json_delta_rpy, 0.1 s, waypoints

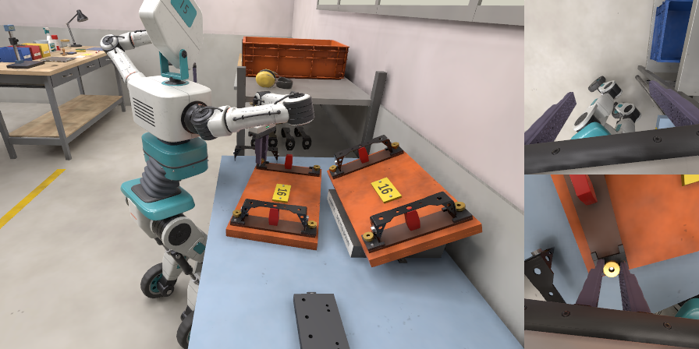R 326 -215 915, 0 0 -100, -98 -21 0, 26. L 270 330 1110, 0 0 -100, 87 -50 0, 128. Base. Camera -512 -1105 1497, 61 64 -47, 74 -67 4

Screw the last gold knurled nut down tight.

{"right": {"position": {"x": 0.1, "y": -0.2, "z": 1.3}, "rotation": {"roll": 0.0, "pitch": 0.0, "yaw": -16.0}, "grip": 0.28}, "left": {"position": {"x": -0.3, "y": 0.2, "z": -0.2}, "rotation": {"roll": -0.3, "pitch": -0.1, "yaw": 0.0}}}
